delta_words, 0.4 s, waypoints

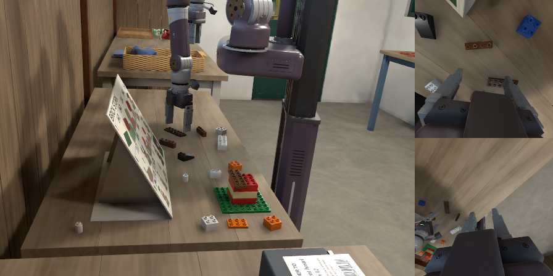R -42 202 1724, 0 100 0, 44 0 90, 37. L -75 461 1357, 0 100 -1, -67 0 75, 94. Base. Camera 525, 2 35 94, 100 -7 0

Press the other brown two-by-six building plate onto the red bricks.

R right 0 tipaway 0 L left 11 down 9 away 82 ccw 4 B500500500
